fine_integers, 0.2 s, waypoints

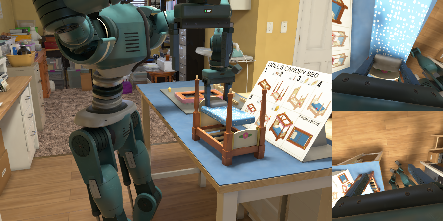R 456 -346 361, 0 0 -100, -72 -70 0, 110. L 401 67 156, 0 0 -100, -72 -70 0, 71. Base. Camera 643 -987 462, -37 88 -30, 92 39 -1
45573,-34616,36093,-28925,12245,-3,11000,40069,6651,15598,-28927,12252,57,7126,0,0,0

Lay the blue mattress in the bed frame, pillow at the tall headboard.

45573,-34587,36065,-28969,12037,58,11000,40052,6721,11630,-28826,12202,12,6130,-11,21,-2
